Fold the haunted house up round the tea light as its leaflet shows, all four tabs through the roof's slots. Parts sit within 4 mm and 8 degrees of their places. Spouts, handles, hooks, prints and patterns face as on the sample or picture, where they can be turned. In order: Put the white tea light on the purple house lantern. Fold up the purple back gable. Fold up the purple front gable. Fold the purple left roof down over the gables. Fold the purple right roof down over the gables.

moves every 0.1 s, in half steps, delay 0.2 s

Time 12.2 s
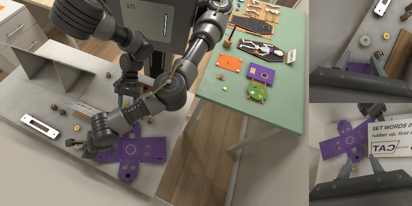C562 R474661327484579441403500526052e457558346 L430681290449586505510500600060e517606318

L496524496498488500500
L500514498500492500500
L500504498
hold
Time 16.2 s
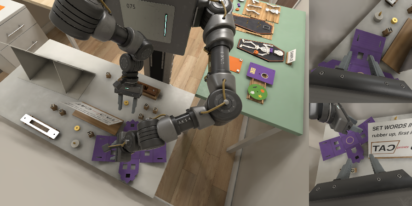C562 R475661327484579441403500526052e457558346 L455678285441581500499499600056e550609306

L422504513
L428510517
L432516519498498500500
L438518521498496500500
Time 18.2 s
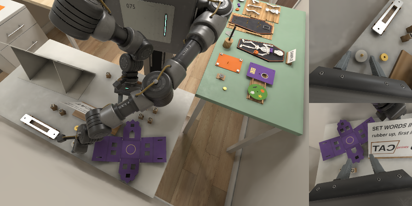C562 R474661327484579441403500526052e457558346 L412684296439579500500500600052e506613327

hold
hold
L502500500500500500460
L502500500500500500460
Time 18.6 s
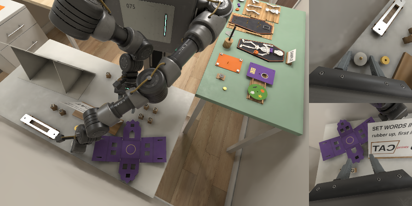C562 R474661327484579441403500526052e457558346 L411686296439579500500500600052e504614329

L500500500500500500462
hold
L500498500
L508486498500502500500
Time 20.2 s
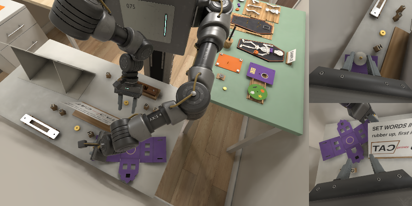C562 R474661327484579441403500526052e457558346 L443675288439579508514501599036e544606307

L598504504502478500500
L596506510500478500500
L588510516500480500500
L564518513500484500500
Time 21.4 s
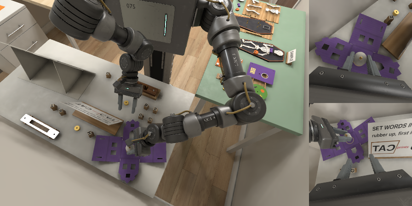C562 R475661327484579441403500526052e457558346 L476680290439579492488500599036e579615307

L498528500
L500520500500500500514
L500510502
L500504502
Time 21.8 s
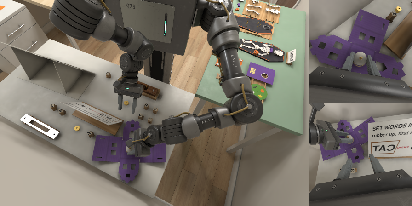C562 R475661327484579441403500526052e457558346 L476685290439579492488500599036e578618308

hold
R500502498500502500500 L500496500
R504510482498504502500 L504482500
R509520462496506502500 L508466500
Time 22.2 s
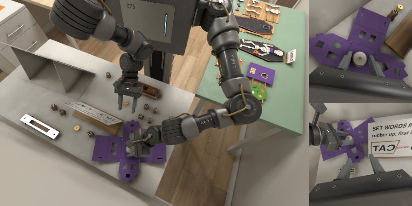C562 R475661327484579441403500526052e457558346 L476686290439579492488500599050e578618308

R513530446496508502500 L510452498
R517538436496510502500 L510446492
R517540432494510502500 L505452462
R519540430492510502500 L501468432502500500516
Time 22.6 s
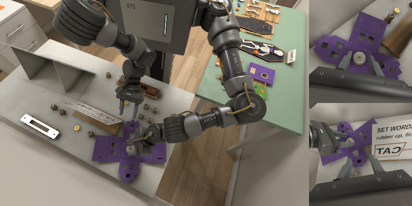C562 R477666319480577440405499531052e458565344 L478678290439579492488501599050e580613307

R517540430494510500500e504564486 L500486414506492502500
R515538432494510500500e496568486 L502500414510484504500
R507538444496508502500e492566488 L503510418514476506500
R503536458e494554492 L505518428516472508500
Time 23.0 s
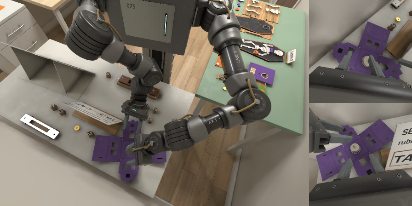C562 R480674304474575439408500538052e460578341 L478673276438578492484497599060e576609306

R497534468498500500500e486548492 L505532452512478506500
R492534474e480546492 L502542476506488504500
R490528480e476540494 L500546492502494502500
R492522488e482534496 L500542500e496518504
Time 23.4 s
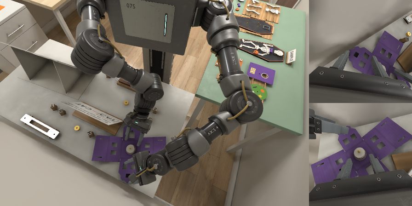C562 R481682295472573438409500541052e457589339 L479678263436576490469487594066e573613306

R498518496e488528498 L500526504e496514502
R500514500e492522500
Re492516500 L502500508
L500498512
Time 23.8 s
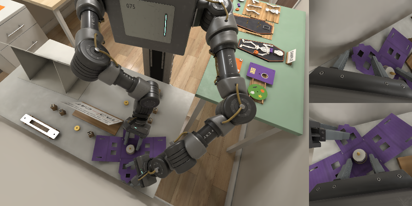C562 R479687293472573438409500541052e454595339 L479685263436576489468486594066e572617307

L500488512
L500474508
L502466512500504498500
L502462516498508498500
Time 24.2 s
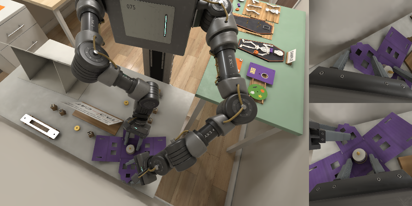C562 R479687293472573438409500540052e454596339 L479683265436576489467486594066e574616307

L504464520494516494500
L506470526492526490460
L503474528492532488460
L501480532490532490460
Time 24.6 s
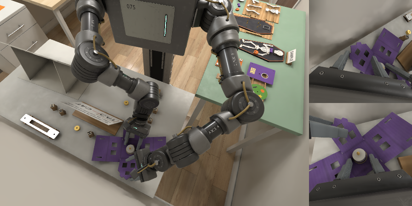C562 R479687293472573437409500540052e454596339 L480676268438578492475490596066e576610306

L499482534490530490500
L499482534492526492500
L495480532494516494460
L493482528498508498467
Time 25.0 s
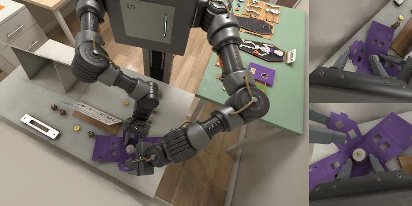C562 R479687293472573438409500541052e454596339 L481671275443582499496498600055e574603305

L496488516
hold
hold
L500500500500500500486
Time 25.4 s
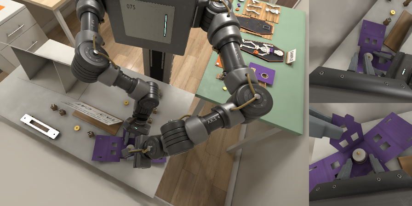C562 R479687293472573437409500540052e454596339 L480668280444583501502500600015e574602305

hold
hold
hold
hold
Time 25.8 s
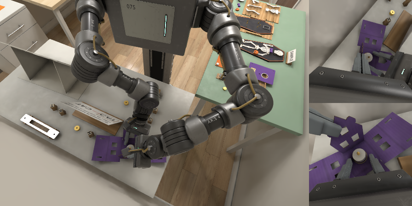C562 R479687293472573437409500540052e454596339 L480668280444583501502500600002e574602305

hold
R504486508
R508464516500500500540 L500500498
R514444520500496500540 L508500490500502500500
R518438520502488502540 L516500482500506500500
R520454512502476506540 L524500474500510500500
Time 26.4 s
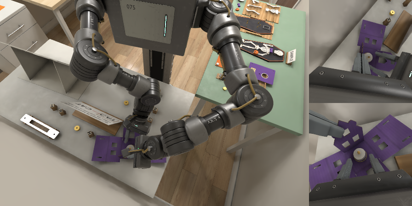C562 R481680296473573437408500539053e454591339 L480668279444583502503500600002e575601305

R520474502502468506540 L527500470500512500500
R520486496504464506528 L531500467498512500500
R520490494504462506500e472472499 L533500465498512500500
R520492496504462506500e468476499 L535500465500514500500
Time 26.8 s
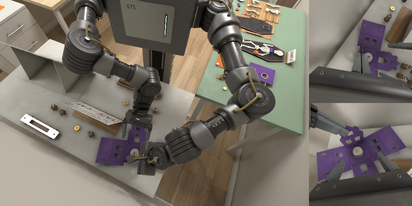C562 R485673297484573434402496519110e450584339 L486668273444583506510500599002e575600304

R520492498504462506500e456494497 L535500465500514500500
R518494498504464506500e444510497 L531502467500512498500
R516494498504464506500 L529500469500512498500
R514496498504462504500 L525500472498510500500
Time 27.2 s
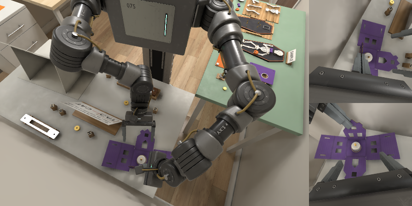C562 R489672296498575434401491492110e442582338 L493668266445583511520500598002e572596304

R516498500504462504500 L520500480498508500500
R514500498504462504500 L514500488
R512500498504462504500 L504500496500502500500
R508500500504462504500
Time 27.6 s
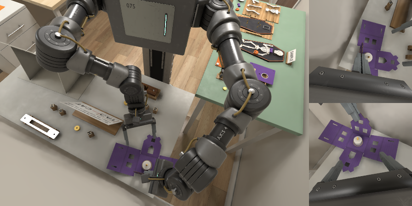C562 R493671296513577437407488466110e432581339 L498668261446583514526500597002e569595304

R508500502504462504500
R508502500504462504500
R508502500504462504500
R506504500504462504500
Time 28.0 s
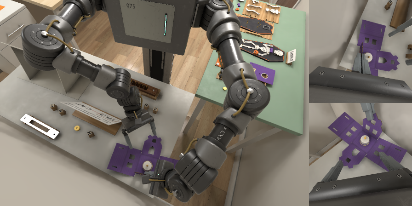C562 R495671296527579445420486441110e424580340 L498668261446583515526500597002e569595304

R502504500504462504500
R502504502504466502500
R502502502504472502500e488494504
R502502502502484502500
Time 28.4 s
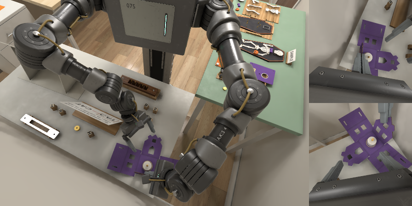C562 R495672296538581456439486422110e418581341 L498668261446583515526500597002e569595304

R502500500500494500500
hold
hold
R498514500500498500500
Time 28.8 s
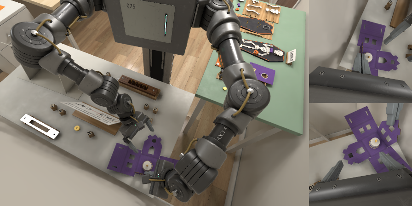C562 R496672296540582459445486418110e418580341 L498668261446583515526500597002e569595304

R500532498
R500540498
R500540498
R498538498500498500500
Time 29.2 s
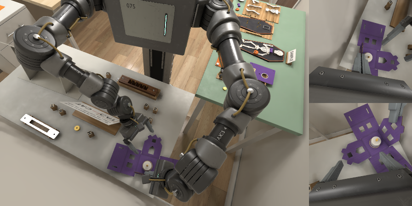C562 R496678296541582460446486417110e418585340 L497668261446583515526500597002e569595304

R500532498
R498520494
R496506488
R496488488
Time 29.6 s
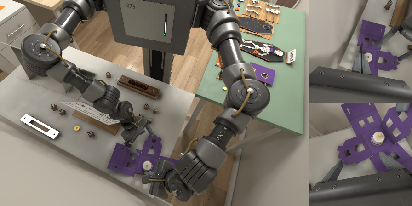C562 R496684295541582460447486416110e419590340 L497668261446583515526500597002e569595304

R496472492
R496460488498500500500
R496454482496498498500
R497452470494496496500
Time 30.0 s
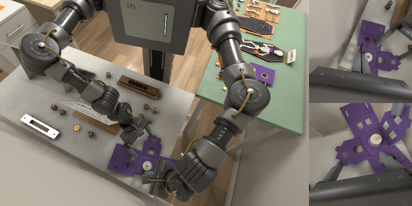C562 R495679292541582460447486416110e418587340 L497668261446583514526500597002e569595304

R493452458492496496500e494474504 L500500500
R491460448494496494500e498482502
R491468442498496494500
R489482440504496494500
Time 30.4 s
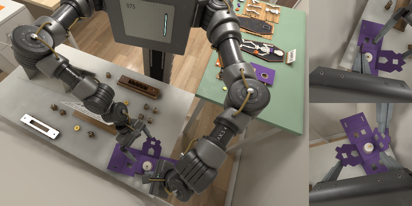C562 R494670284545579458449484415110e416582341 L498668261446583514526500597002e569595304

R491494444510494492500
R497506458512484492500 L500500502498500500500
R504512474512474494500 L500500504496500500500
R512518486512468496500 L502500506494500502500
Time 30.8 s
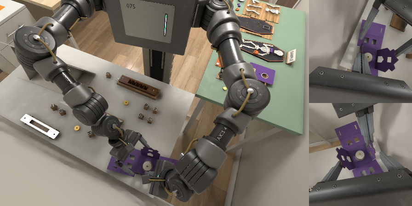C562 R492668273552579466454492411110e419585340 L497668261446583514526501597002e569595304

R518524490510468496500 L502500506494500502500
R526536494508478496500 L502500504494500502500
R532542497 L502500502
R534542499500498500500
